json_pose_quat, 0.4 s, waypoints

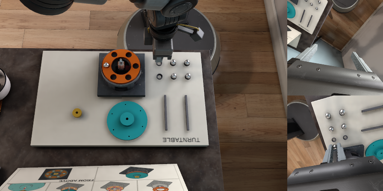R 390 -202 824, 0 0 -100, 98 -19 0, 14. L 566 80 1103, 0 0 -100, -17 98 0, 110. Camera 782 -359 1564, -35 11 -93, 21 98 3
{"right": {"position": [0.390, -0.202, 0.824], "rotation": [0.002, 0.771, 0.636, 0.001], "gripper": 0.014}, "left": {"position": [0.566, 0.080, 1.103], "rotation": [0.001, 0.087, -0.996, 0.001], "gripper": 0.110}}

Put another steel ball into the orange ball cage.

{"right": {"position": [0.424, -0.301, 0.905], "rotation": [0.002, 0.772, 0.636, 0.000], "gripper": 0.000}, "left": {"position": [0.566, 0.079, 1.104]}}
